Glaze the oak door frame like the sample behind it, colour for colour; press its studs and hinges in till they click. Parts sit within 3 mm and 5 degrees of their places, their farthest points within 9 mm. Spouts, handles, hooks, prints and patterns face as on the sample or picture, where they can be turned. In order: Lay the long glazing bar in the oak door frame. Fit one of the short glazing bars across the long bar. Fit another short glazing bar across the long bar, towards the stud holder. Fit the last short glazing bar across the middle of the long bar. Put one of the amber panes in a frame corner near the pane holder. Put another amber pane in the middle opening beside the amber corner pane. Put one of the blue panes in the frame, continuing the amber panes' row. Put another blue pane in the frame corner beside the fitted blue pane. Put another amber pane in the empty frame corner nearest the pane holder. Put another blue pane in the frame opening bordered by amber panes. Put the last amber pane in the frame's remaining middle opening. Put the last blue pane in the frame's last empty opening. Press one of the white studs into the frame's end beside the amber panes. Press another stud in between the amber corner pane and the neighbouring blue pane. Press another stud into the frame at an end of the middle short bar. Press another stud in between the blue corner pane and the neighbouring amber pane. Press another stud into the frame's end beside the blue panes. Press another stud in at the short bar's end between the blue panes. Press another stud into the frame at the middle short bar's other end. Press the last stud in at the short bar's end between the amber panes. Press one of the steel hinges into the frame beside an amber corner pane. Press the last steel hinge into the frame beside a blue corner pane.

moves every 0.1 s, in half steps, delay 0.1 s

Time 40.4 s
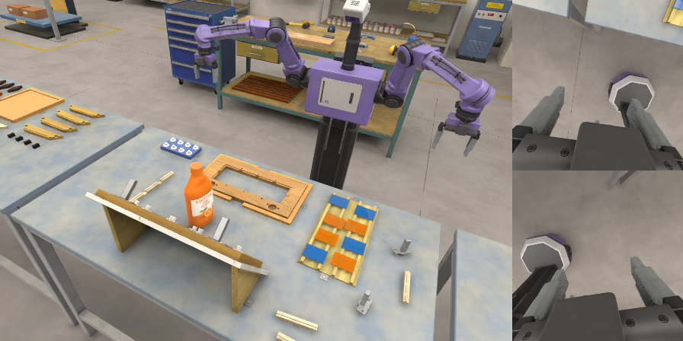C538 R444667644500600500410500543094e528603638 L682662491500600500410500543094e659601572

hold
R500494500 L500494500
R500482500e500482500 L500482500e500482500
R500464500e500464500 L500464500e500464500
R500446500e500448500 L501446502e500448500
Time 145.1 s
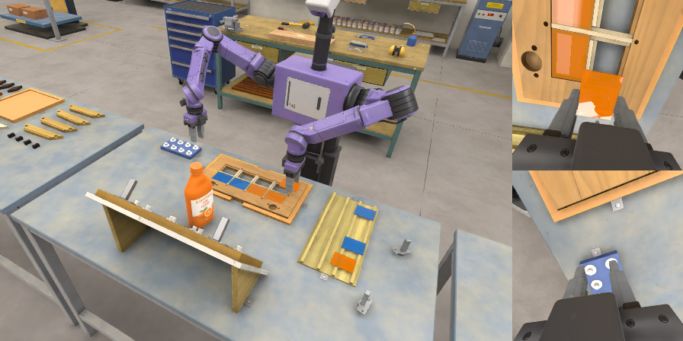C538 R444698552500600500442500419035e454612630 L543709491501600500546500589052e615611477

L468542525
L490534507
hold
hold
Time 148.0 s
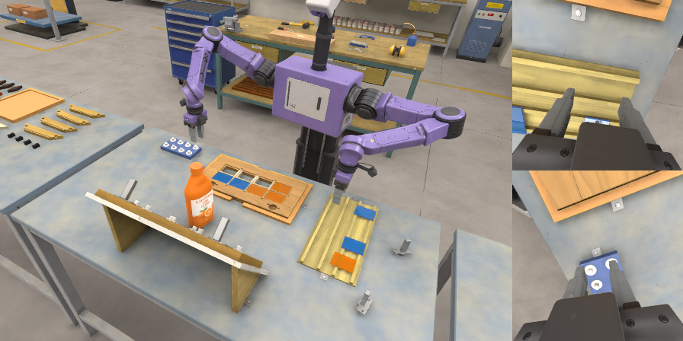C538 R444698552500600500442500419035e454613630 L589707474499600500546501589067e668633489

L613508455e547676609
L615518455
L593532466
L561538479
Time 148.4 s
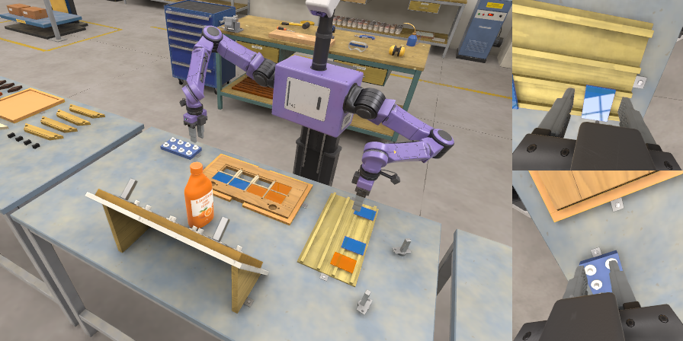C538 R444698552500600500442500419035e454612630 L607709467498600500547500588067e679665507

L530530491
hold
L503504498
hold
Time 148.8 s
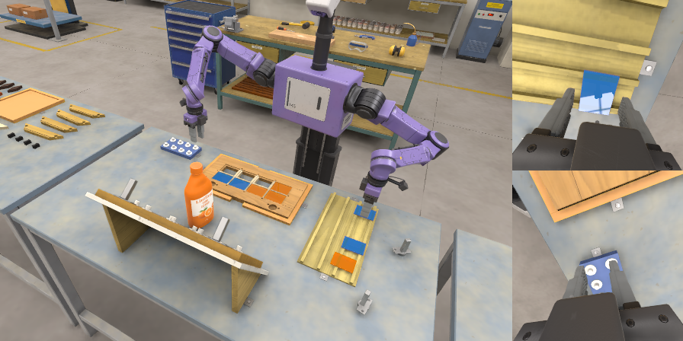C538 R444698552500600500442500419035e454612630 L612713465500600500547500588067e680671514

hold
L500516500
L498530501e496518508
L498532501
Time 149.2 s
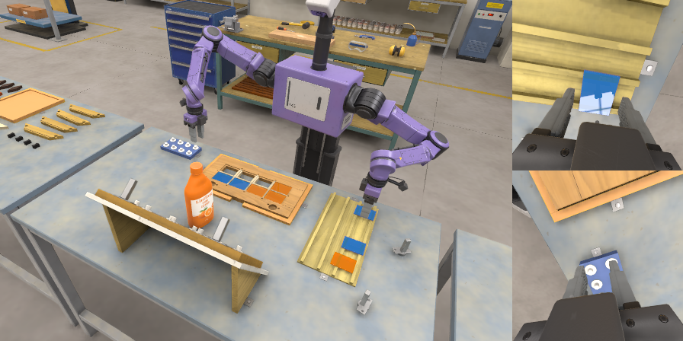C538 R444698552500600500442500419035e454612630 L612714465500600500547500588067e680671513

L498520501
L500508500
hold
hold
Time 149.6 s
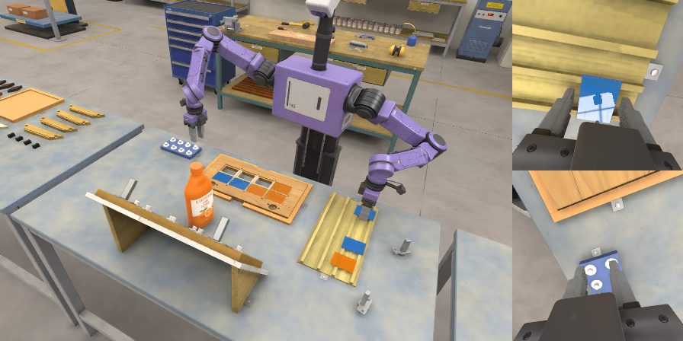C538 R444698552500600500442500419035e454612630 L612718465500600500547500588067e679673515

hold
L500500500500500500479
hold
hold
hold
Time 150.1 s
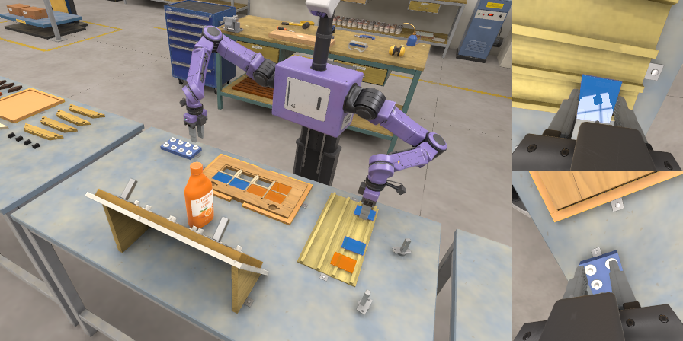C538 R444698552500600500442500419035e454612630 L612718465500600500547500588052e679673515

L495482503
L487452506500500500493
L462436515500500500504
L426444530e490426426
L398466543e477384401
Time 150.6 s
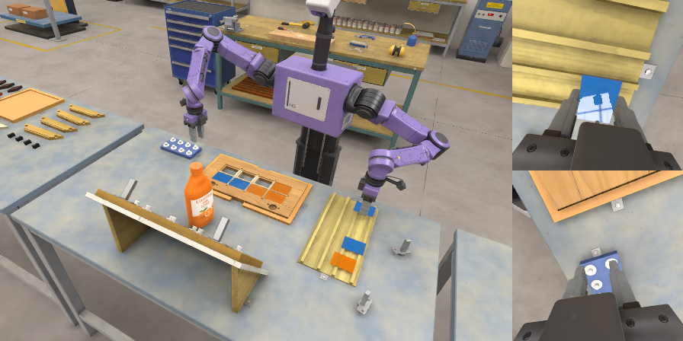C538 R444698552500600500442500419035e454612630 L610712466500600500547500588052e680669511

L387484548
L384494550e423288388
L382498551500498503500e382294399
L374500554e357334415
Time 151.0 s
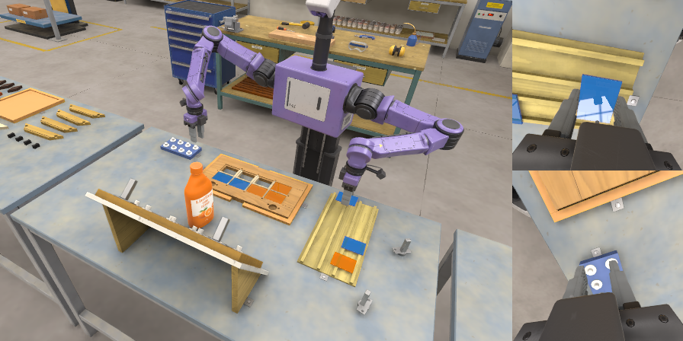C538 R444698552500600500442500419035e454613630 L593707473501600500547500588052e673642493

L371502557e344380432
L370502555502500503500e344418446
L371502557e345442460
L371500557e347460474
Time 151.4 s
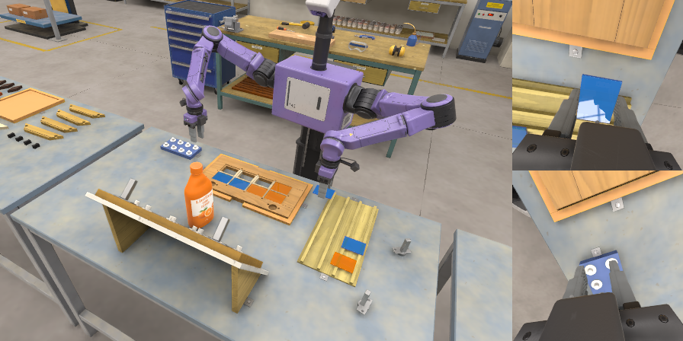C538 R444698552500600500442500419035e454612630 L572707482501600499546500589052e647617480

L373500556e352472485
L373500556e357482496
L373500556e361490505
L372500554e366498514
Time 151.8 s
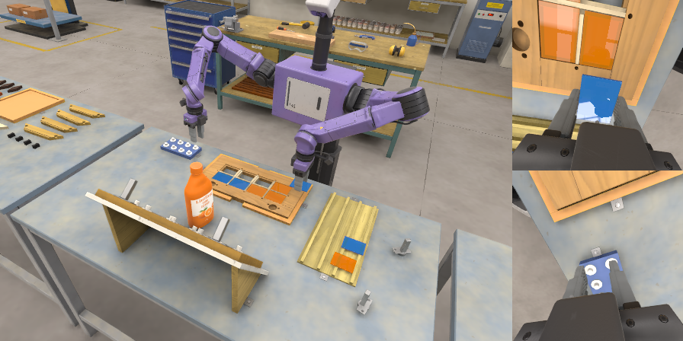C538 R444698552500600500442500419035e454612630 L550707491501600500546500589052e621611476

L372500554e373506521
L378506552e379514527
L387518548500498503500e389524527
L410532539
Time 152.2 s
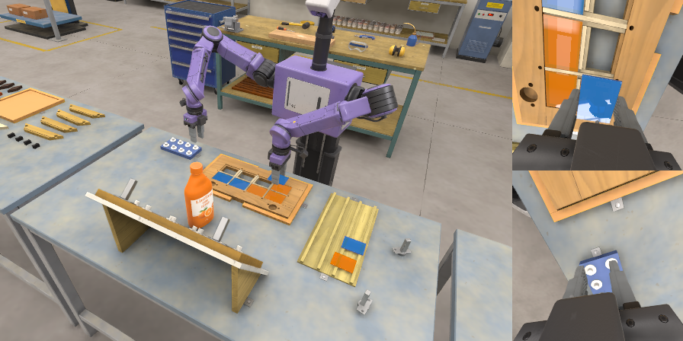C538 R444698552500600500442500419035e454613630 L529708500501600500546500589052e598611480

L445542522
L474540508
hold
L500510497501500502500
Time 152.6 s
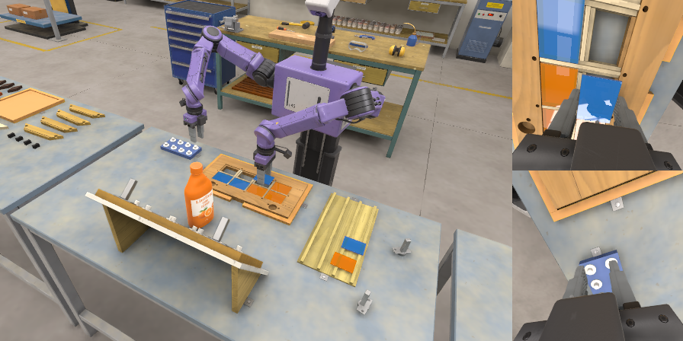C538 R444698552500600500442500419035e454612630 L518714506501600499546500589052e586616483

hold
hold
L500500500
hold
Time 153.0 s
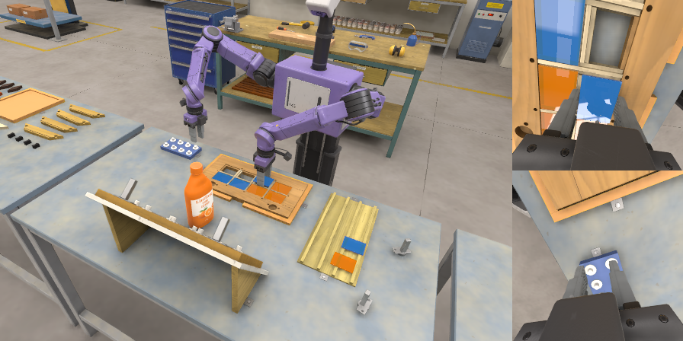C538 R444698552500600500442500419035e454612630 L518715505500600500546500589052e585616483

L500502500
L500506500
L500508500
L500510500500500500515
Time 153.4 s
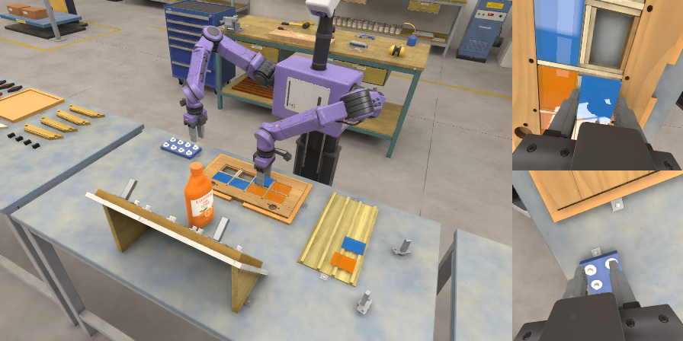C538 R444698552500600500442500419035e454612630 L517716505500600500546500589052e585617483

hold
hold
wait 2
L501490502
L503478498
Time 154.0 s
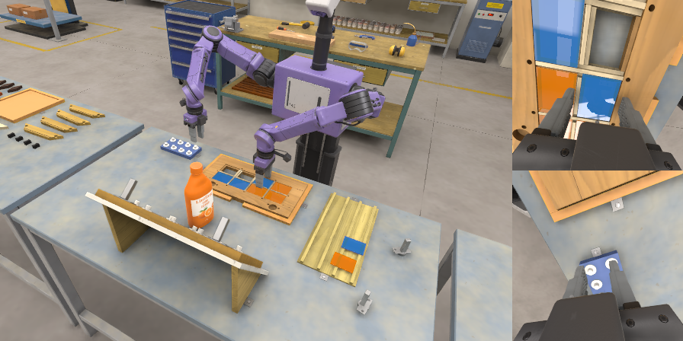C538 R444698552500600500442500419035e454612630 L517717505500600500546500589067e585617483

L511458485
L525446463e550476487
L543452433e573484475
L562470405e589496467
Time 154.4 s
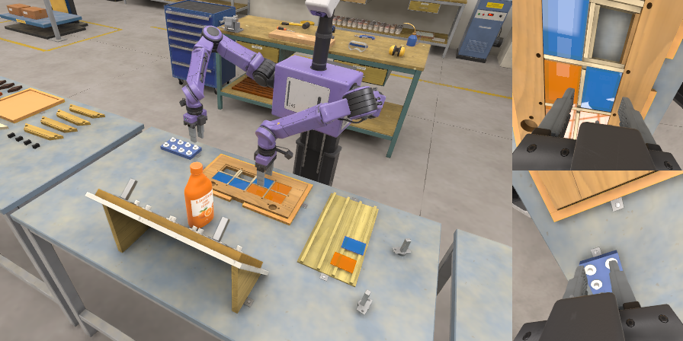C538 R444698552500600500442500419035e454612630 L519711503500600500546500589067e589614482

L574488389e595508465
L578498381
L578500381
L578500381
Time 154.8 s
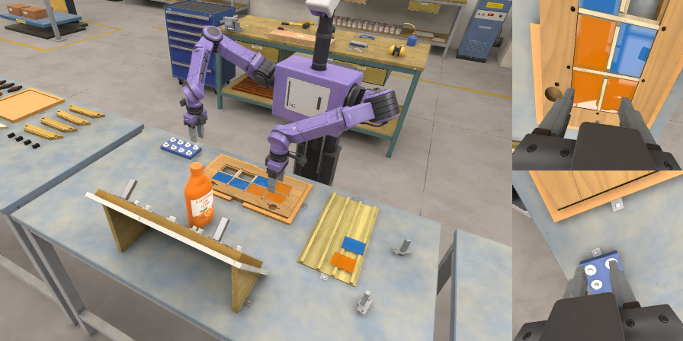C538 R444698552500600500442500419035e454612630 L530707486500600500546500589067e605614476

L576500383500502500500e586522486
L579502383e580528488
L578502381e575530491
L578500381499500498500e565526495
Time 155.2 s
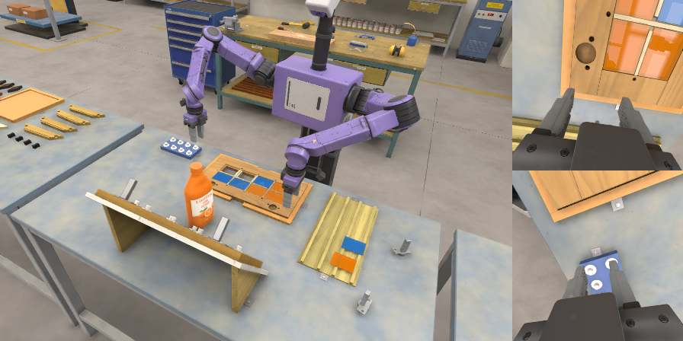C538 R444698553500600500442500419035e454613630 L543707466499600501546500589067e620618473

L578500381e555526498
L578498381e549524500
L579500383e539524500
L578500381e529522499
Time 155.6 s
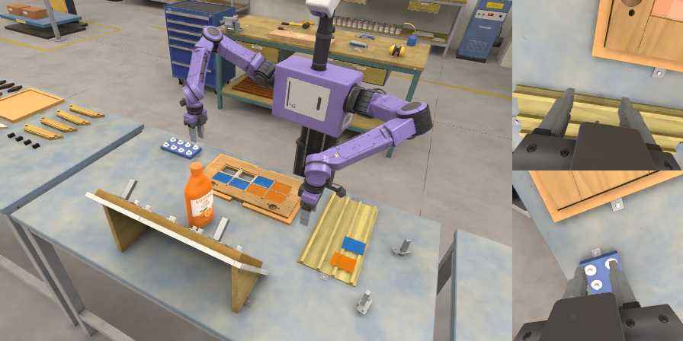C538 R444698552500600500442500419035e454613630 L557707445500600501547500588067e630622473

L578502381e520526498
L576500383
L576502383
L574506386
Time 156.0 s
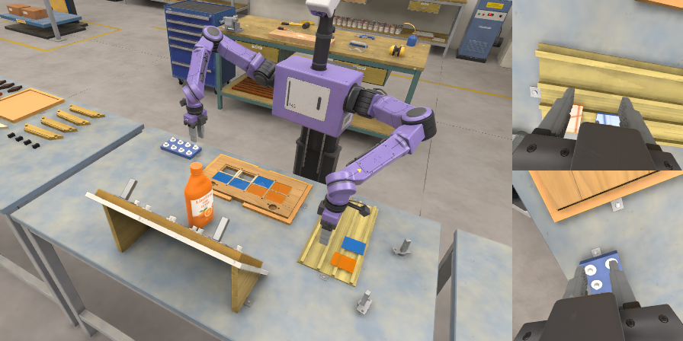C538 R444698552500600500442500419035e454612630 L570708425500600501547499589067e634627472

L559522410497502500500
L539536441
L518532470
hold
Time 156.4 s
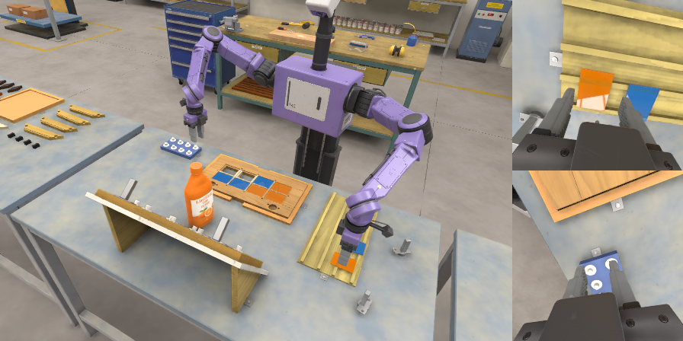C538 R444698552500600500442500419035e454612630 L581711409500600500547500588067e632631471

hold
L498502501500500500500
hold
hold
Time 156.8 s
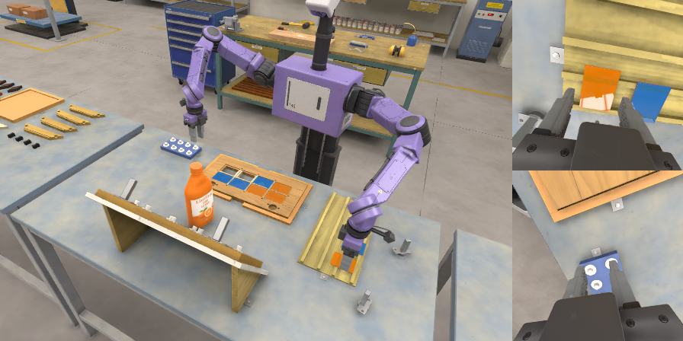C538 R444698552500600500442500419035e454612630 L582713407500600500547500588067e631632471

hold
L495482506500500500460
L485466518500500500460
L465462547500500500460e515476507
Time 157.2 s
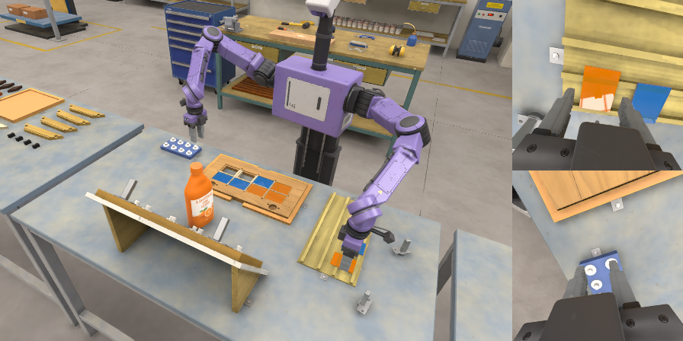C538 R444698552500600500442500419035e454612630 L581713408500600500547500588067e631632471

L443474575500500500463e515478507
L426486596
L421494603
L420498605
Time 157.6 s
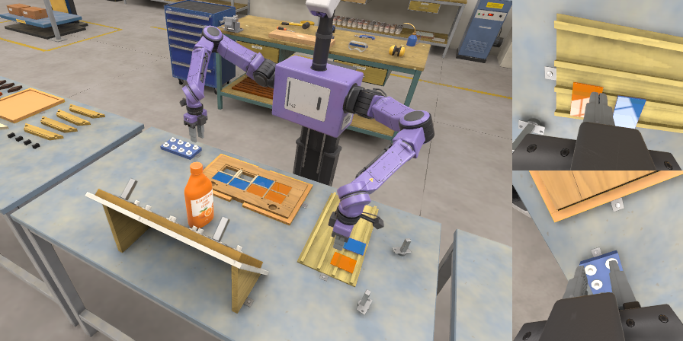C538 R444698552500600500442500419035e454613630 L573708418500600500547500588000e633628472

L420500605
L420500605500498500500e468478500
L420500605e461480500
L420500605e454480501
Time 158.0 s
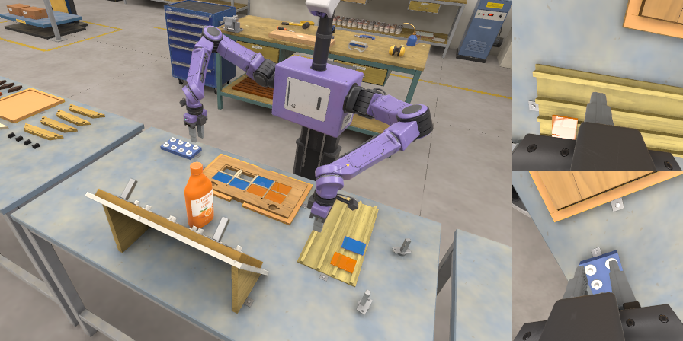C538 R444698552500600500442500419035e454612630 L559707436500600499547501588000e629623472

L419500604e447482501
L419500604
L420500605
L420500605
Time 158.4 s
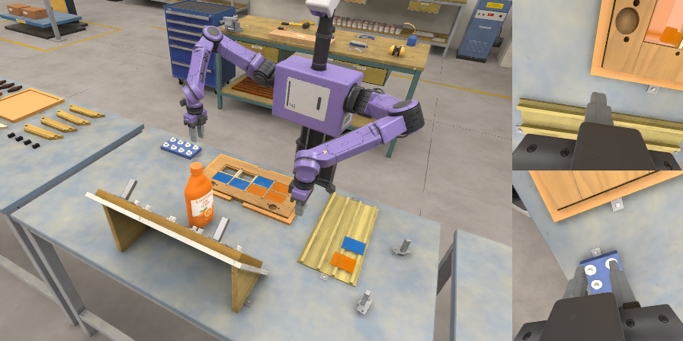C538 R444698552500600500442500419035e454612630 L546708454500600499546501589000e621620473

L422500604e425486511
L420500605
L420500605
L419500604
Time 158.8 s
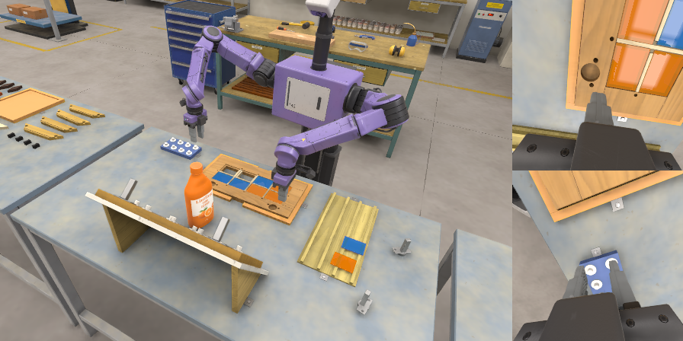C538 R444698552500600500442500419035e454612630 L532708471500600499546501589000e608617475

L421502603501498502500e415496528
L426510596
L436522587
L457534557
